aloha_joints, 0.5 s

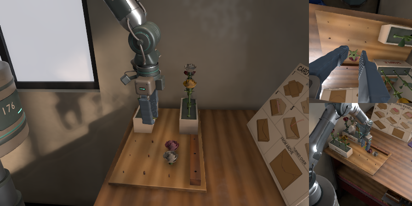R joints 6 54 92 12 32 3, 633 -34 970, 4 11 -99, 33 94 12, 33. Torso joints 378. Base. Camera 630 -675 1302, 2 91 -41, 100 -4 -4
[0.103, 0.945, 1.613, 0.218, 0.560, 0.053, 0.36, 0.378, 0.000, 0.000, 0.000]

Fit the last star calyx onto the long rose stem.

[-0.011, 0.828, 1.589, 0.151, 0.793, -0.571, 0.31, 0.378, 0.000, 0.000, 0.000]
